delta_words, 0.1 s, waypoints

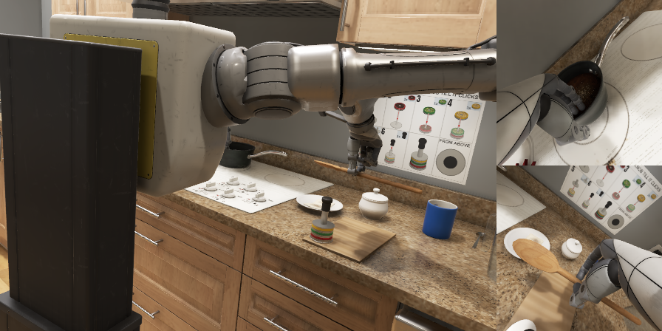R 313 252 1014, 0 100 0, 66 0 75, 0, tips 18 39 122, 19 61 124, 7 49 68, -11 47 60. L -85 352 1611, 0 100 0, -75 0 -66, 31, tips 15 -27 134, 25 -74 135, 6 -75 135, -11 -75 132. Base. Camera 424, 3 25 97, 99 -10 0

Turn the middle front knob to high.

R left 1 tipaway 0t500505499i501494497m500499501r500500500 L down 1 close 8t501494500i500504500m500505500r500506500 B500501500
